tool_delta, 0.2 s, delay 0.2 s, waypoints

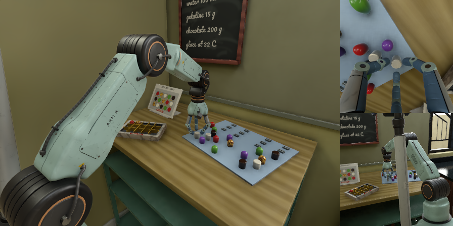R 117 405 743, 0 100 0, -84 0 54, 34, tips 0 -25 146, 21 12 146, -22 13 147. Base. Camera 454, -1 39 92, 100 3 0

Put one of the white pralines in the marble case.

R500500508500500501488t500506500i494497500m504498500 B500500500
